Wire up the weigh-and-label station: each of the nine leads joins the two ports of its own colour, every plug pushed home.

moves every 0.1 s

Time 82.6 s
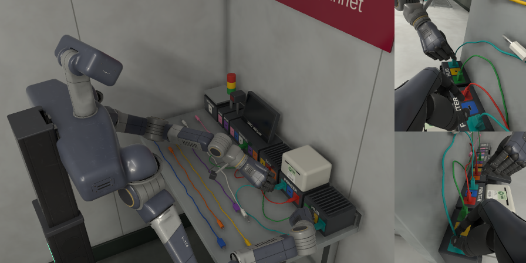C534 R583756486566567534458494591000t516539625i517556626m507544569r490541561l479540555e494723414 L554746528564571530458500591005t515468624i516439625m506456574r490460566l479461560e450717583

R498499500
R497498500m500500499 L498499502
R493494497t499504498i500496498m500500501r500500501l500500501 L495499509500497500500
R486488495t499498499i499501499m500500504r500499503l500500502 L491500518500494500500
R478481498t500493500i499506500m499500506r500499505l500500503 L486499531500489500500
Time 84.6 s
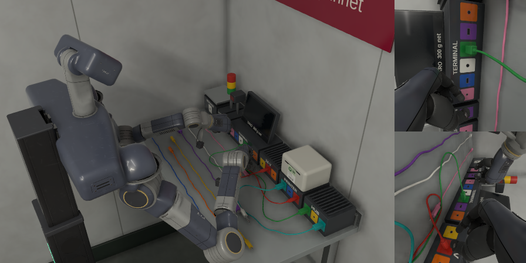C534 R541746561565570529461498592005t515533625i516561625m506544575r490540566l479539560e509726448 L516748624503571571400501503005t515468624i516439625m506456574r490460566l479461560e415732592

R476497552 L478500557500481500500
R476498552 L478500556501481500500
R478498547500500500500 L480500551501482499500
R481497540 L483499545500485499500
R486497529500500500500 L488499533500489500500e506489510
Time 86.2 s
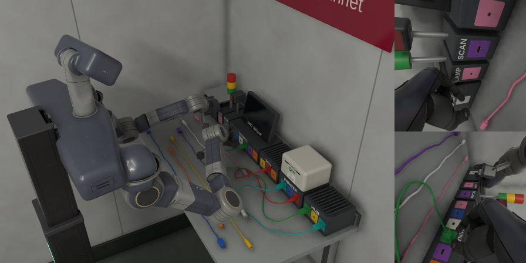C534 R527745593565571527462500593005t515533625i516561625m506544575r490540566l479539560e510720479 L503749659475571566407502462005t515468624i516439625m506456574r490460566l479461560e417727598

hold
hold
B500504502
B500513509
B501522515
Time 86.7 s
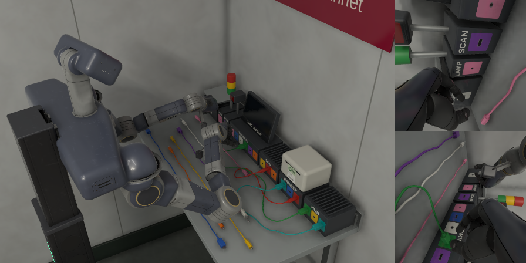C534 R524745597565571528460499592005t515533625i516561625m506544575r490540566l479539560e509720482 L499749663473570566408502461005t515468624i516439625m506456574r490460566l479461560e415727600

B501523515
B501514508
hold
hold
hold
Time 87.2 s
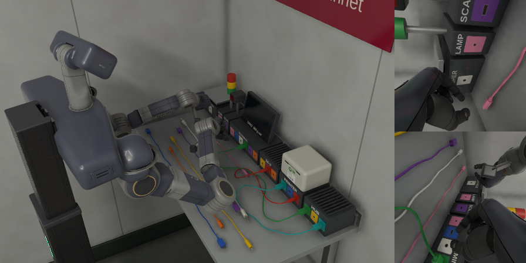C534 R520745604564571529459500591005t515533625i516561625m506544575r490540566l479539560e506720490 L493749669472571565409502459005t515468624i516439625m506456574r490460566l479461560e409727605

hold
hold
hold
hold
hold
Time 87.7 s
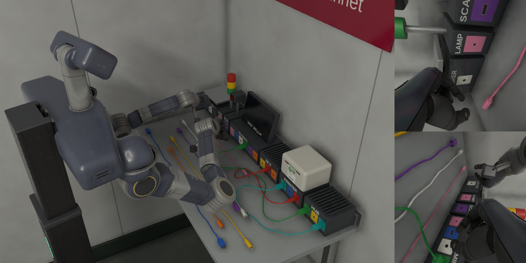C534 R519745605564571529458500591005t515533625i516561625m506544575r490540566l479539560e506720491 L492749670472571565409502459005t515468624i516439625m506456574r490460566l479461560e409727605

hold
L500507498
L499518499
L499526498500501500500
L500529497
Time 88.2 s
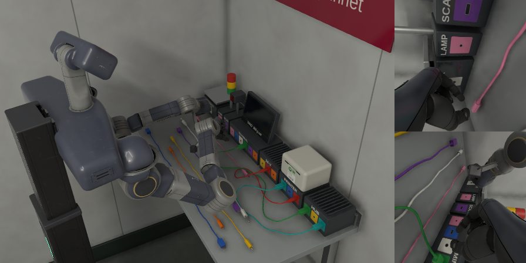C534 R519745604564571529458500591005t515533625i516561625m506544575r490540566l479539560e506720491 L492758670473571565409502459005t515468624i516439625m506456574r490460566l479461560e408729603

L500525498
L500517500
L499508500
L499502499
Lt501500500
hold
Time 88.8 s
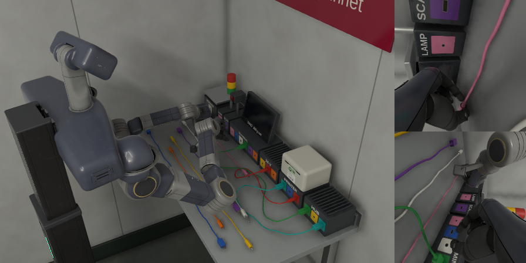C534 R519745604564571529459500591005t515533625i516561625m506544575r490540566l479539560e506720491 L492764670473571565409502460005t514468624i515439625m506456574r490460566l479461560e408731601

Lt501497500i500504500
Lt501496500i501505500
Li501505500
Lt501496500i501507499
Lt500496500i501507499
Li501507499
